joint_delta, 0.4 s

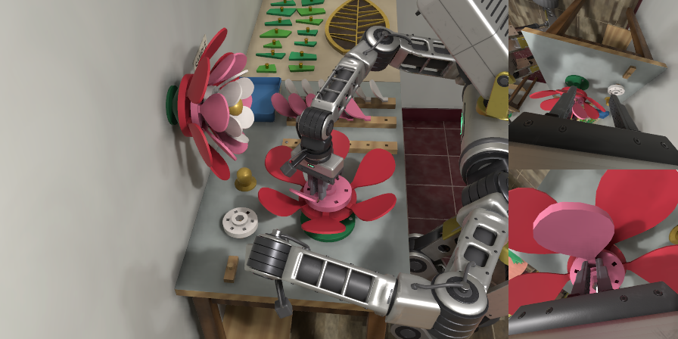R joints 109 -13 -101 66 113 -85 8, 409 136 143, 0 -1 -100, 93 -37 0, 12. L joints 132 77 -121 81 -49 93 104, 420 400 215, 8 -56 -83, 99 13 0, 60. Torso joints 308. Base. Camera 209 1012 1086, 27 -67 -69, -95 -28 -10

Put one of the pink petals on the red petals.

R489500494505491511504497 B500500500
